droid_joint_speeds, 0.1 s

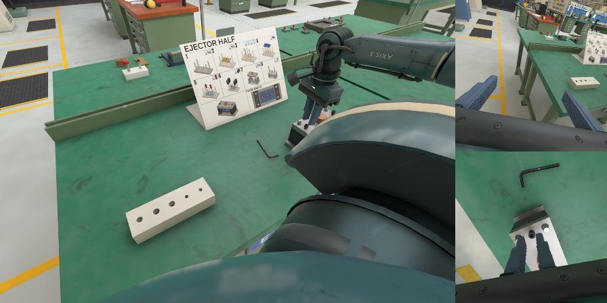R joints 74 109 -80 100 -86 84 -76, 264 -595 130, 0 0 -100, 92 -39 0, 18. L joints -30 30 76 133 -67 83 -35, 278 390 265, 79 -53 -32, -56 -83 0, 110. Torso joints 388. Base. Head -46 45. Camera 86 -58 499, 49 -50 -71, -72 -70 0

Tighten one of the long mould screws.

[-0.02, 0.03, -0.01, -0.02, 0.08, -0.06, -0.95, 0.84, 0.00, 0.00, 0.00, 0.00, 0.00, 0.00, 0.00, 0.00, 0.000, 0.000, 0.000, 0.00, 0.00, 0.00]
